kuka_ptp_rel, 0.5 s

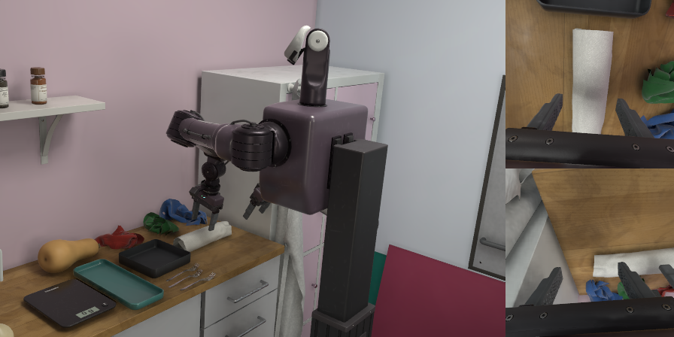R joints -24 -5 -8 132 40 -75 -39, 409 -227 1002, 50 0 -87, 0 100 0, 80. L joints 89 -7 -117 67 -62 -2 77, 521 -76 973, 20 0 -98, 98 0 20, 76. Torso joints 882. Base. Camera -764 1255 1708, 60 -75 -27, -77 -64 6

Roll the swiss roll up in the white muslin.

R: PTP_REL {A1 0.06, A2 -0.03, A3 0.07, A4 -0.03, A5 -0.04, A6 -0.06, A7 -0.02}
L: PTP_REL {A1 -1.25, A2 -4.24, A3 -0.24, A4 -6.56, A5 -0.31, A6 1.73, A7 -1.60}
